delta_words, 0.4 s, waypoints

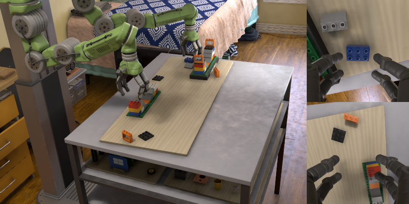R -135 742 1449, 0 100 0, -87 0 49, 66, tips 19 -41 147, 18 41 147, -18 40 146, -18 -41 146. L 155 869 2132, 0 100 0, -75 0 66, 55, tips 19 35 146, 18 -35 147, -18 -35 147, -18 35 147. Base. Camera 923, -3 48 88, 100 7 0

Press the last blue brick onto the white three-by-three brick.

R right 0 tipaway 0 open 1t500500500i500500500m500500500r500501501 L down 21 open 1t500500500i500500500m500500500r500500500 B500500500
